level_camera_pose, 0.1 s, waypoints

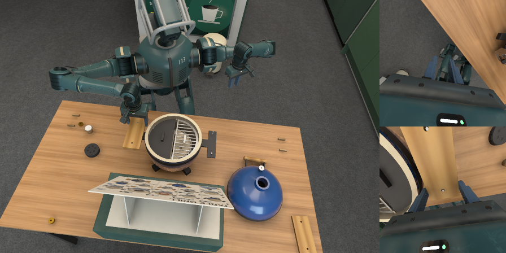R -192 920 629, 0 100 1, -99 0 10, 73. L 271 876 854, 0 100 -1, -87 -1 -49, 28. Base. Camera 1879, 5 83 56, 100 -5 0
R452730407500600501401500510073 L568719463500600499413499451028 B500500500

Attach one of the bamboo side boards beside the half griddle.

R452731407500600500401500510064
